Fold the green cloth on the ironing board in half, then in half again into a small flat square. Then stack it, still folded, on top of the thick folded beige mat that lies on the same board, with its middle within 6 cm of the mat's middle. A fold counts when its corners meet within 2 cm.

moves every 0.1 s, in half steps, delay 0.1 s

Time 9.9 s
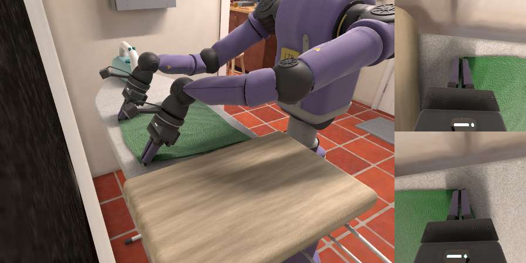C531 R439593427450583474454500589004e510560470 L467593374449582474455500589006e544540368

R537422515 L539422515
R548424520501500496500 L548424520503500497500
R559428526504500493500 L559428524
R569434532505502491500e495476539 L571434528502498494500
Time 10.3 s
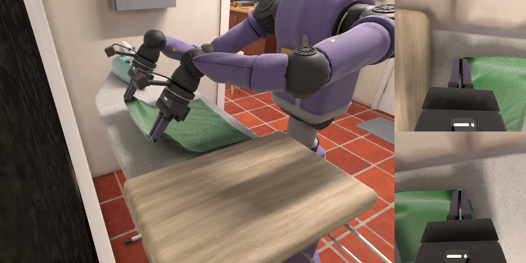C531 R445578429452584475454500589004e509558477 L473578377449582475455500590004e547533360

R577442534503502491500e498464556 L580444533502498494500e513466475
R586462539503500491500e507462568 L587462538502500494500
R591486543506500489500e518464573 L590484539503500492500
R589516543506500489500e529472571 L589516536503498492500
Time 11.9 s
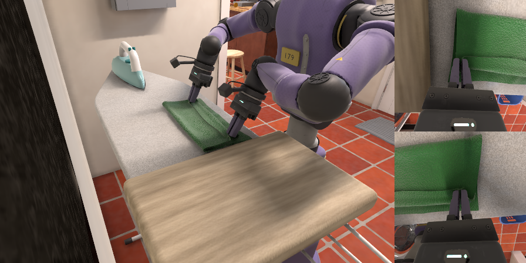C531 R493590452466593483455500589004e528543513 L521590398458588478454500589004e554543355

L503500499
R504498501
hold
R504498501502500501536 L503498499500500500540
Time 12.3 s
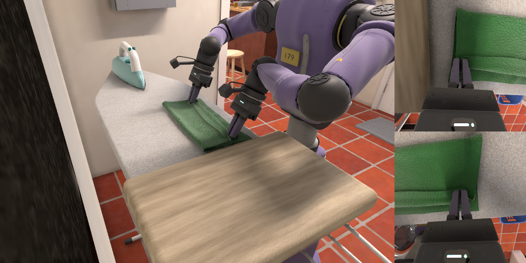C531 R493591452467593483455500589004e528544513 L521590398458588478454500589004e554543355

L503498499500500500540
R502498501500500500500 L503500499500500500540
L504500499500500500540
L504498499500500500528
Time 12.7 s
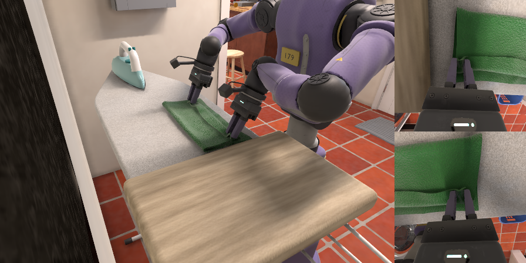C531 R493591452467593483455500589015e527544513 L521590398459588478454500589013e554543355

L503498499
hold
hold
R504498499
R503486499 L506486502
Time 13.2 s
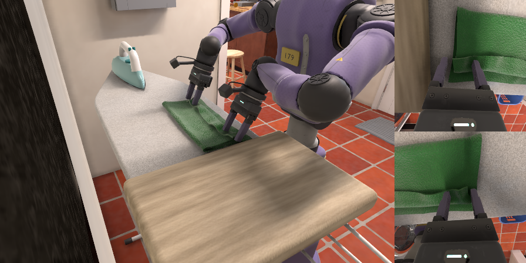C531 R493591452467593483455500589040e527544513 L521590398459588478454500589048e554543355

R502466501501500498500 L509464503
R501454503 L511450499501500498500
R499452502501500498500 L510446491e494450485
R497462501 L506448468e511440468
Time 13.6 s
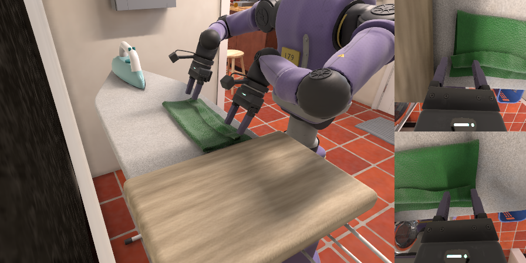C531 R493586452467593483455500589040e526540513 L522585399459589479454500589048e553541354

R496476501 L501452439500502500500e541448448
R494484498500498500500 L501456422500504500500
R494488498499496502500 L499458415499504502500
R496490501 L499460415499504502500
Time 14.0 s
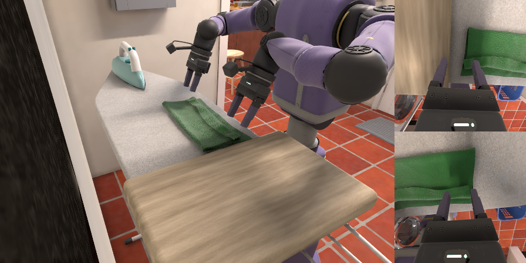C531 R491579452468593483455501589040e524538513 L522573387459589480456500590048e561529344

R497492503499498502500 L499460415
R497494503499498502500 L499466428499502502500
R497494501 L499474445
L501484466498502499500
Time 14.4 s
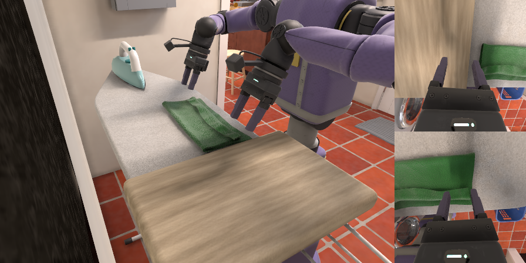C531 R489577452468593482453500588040e524537513 L522565369457589481458499591048e578524336

R501498503 L503494486
hold
hold
hold
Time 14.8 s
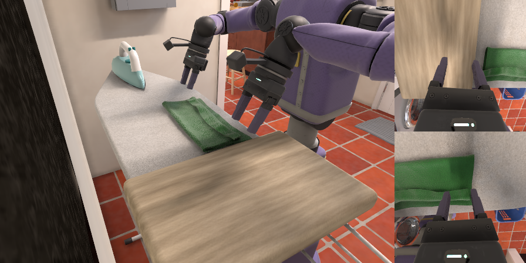C531 R489577452467593482453500588040e524537513 L521563365458589481459500591048e582523335

hold
hold
R507498504 L502498501
hold
hold
